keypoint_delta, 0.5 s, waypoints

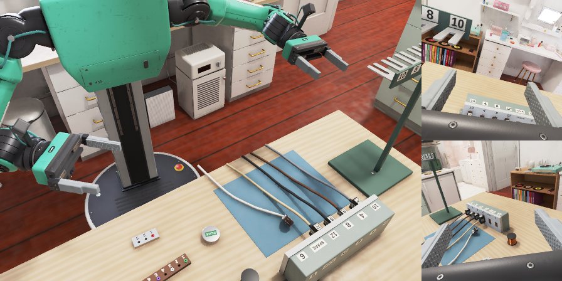R -217 516 454, 99 7 -15, -15 -4 -99, 110. L 299 465 731, 51 11 -85, -85 -11 -52, 91. Camera 840, 0 70 72, 100 0 0

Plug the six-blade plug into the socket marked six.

R499500501501500500501500500 L451590427524547517493512504
